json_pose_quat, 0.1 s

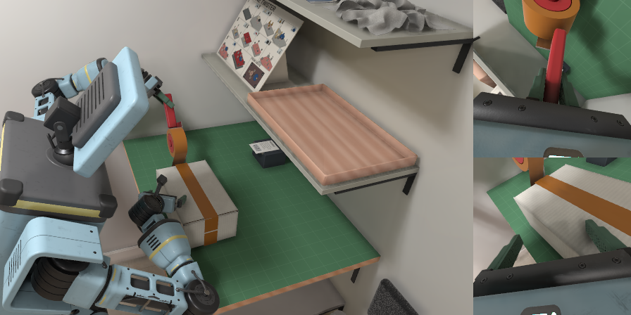R 385 122 957, 49 73 -47, 84 -54 3, 110. L 485 443 1125, 63 -44 -64, -3 81 -59, 22. Base. Camera 146 -892 1861, 35 74 -58, 92 -39 7
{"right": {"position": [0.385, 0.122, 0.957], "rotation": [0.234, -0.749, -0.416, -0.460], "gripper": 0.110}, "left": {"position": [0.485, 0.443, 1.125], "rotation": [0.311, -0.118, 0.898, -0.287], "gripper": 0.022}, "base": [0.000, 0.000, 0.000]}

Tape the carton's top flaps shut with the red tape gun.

{"right": {"position": [0.385, 0.123, 0.953], "rotation": [0.237, -0.754, -0.414, -0.452]}, "left": {"position": [0.484, 0.473, 1.142], "rotation": [0.313, -0.128, 0.890, -0.306], "gripper": 0.000}}
